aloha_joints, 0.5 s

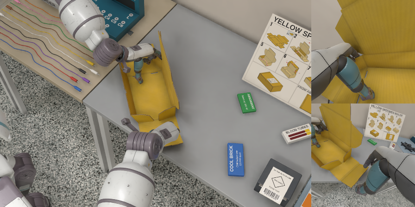R joints 85 72 -70 126 61 -52 53, 615 -233 113, -8 26 -96, 98 19 -3, 46, tips 21 12 153, 22 103 155, 9 55 93. L joints 106 45 -107 117 18 -74 117, 736 127 36, 29 -13 -95, -91 -36 -23, 79, tips 24 11 151, 22 -120 155, 8 -54 93. Torso joints 451. Base. Camera 326 -899 1483, 21 50 -84, 92 -39 0
[1.854, 0.792, -1.870, 2.035, 0.317, -1.288, 2.036, 0.66, 0.024, 0.011, 0.151, 0.022, -0.120, 0.155, 0.008, -0.054, 0.093, 1.476, 1.264, -1.215, 2.195, 1.060, -0.915, 0.917, 0.39, 0.021, 0.012, 0.153, 0.022, 0.103, 0.155, 0.009, 0.055, 0.093, 0.451, 0.000, 0.000, 0.000]

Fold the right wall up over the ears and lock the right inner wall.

[1.838, 0.780, -1.886, 2.018, 0.272, -1.283, 2.041, 0.55, 0.017, 0.008, 0.152, 0.022, -0.111, 0.158, 0.008, -0.056, 0.094, 1.478, 1.260, -1.215, 2.188, 1.064, -0.916, 0.913, 0.38, 0.021, 0.013, 0.153, 0.022, 0.102, 0.155, 0.008, 0.054, 0.092, 0.450, 0.000, 0.000, 0.000]
